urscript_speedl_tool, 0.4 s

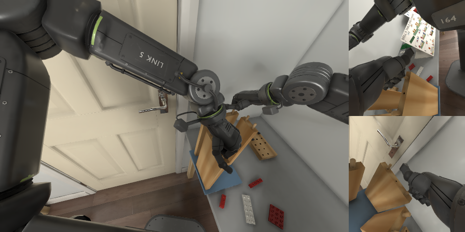R 220 327 313, 0 100 1, -53 -1 85, 0, tips 62 72 58, 17 35 53, 5 34 54, -8 32 49, -17 32 46. L 122 329 161, 0 100 0, -83 0 56, 0, tips 61 -72 58, 17 -35 53, 4 -34 53, -8 -31 49, -18 -31 46. Base. Camera 1400, 0 73 68, 100 0 0

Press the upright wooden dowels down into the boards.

speedl(in_tool([0.002, -0.001, 0.054, 0.01, 0.01, -0.02]), a=5) # right
rq_move(255) # right
set_thumb([0.000, 0.000, 0.000]) # right
set_index([0.000, 0.000, 0.000]) # right
set_middle([0.000, 0.000, 0.000]) # right
set_ring([0.000, 0.000, 0.000]) # right
set_little([0.000, 0.000, 0.000]) # right
speedl(in_tool([0.000, 0.000, 0.024, 0.00, 0.00, 0.00]), a=5) # left
rq_move(255) # left
set_thumb([0.000, 0.000, 0.000]) # left
set_index([0.000, 0.000, 0.000]) # left
set_middle([0.000, 0.000, 0.000]) # left
set_ring([0.000, 0.000, 0.000]) # left
set_little([0.000, 0.000, 0.000]) # left
set_base([0.000, 0.000, 0.000])
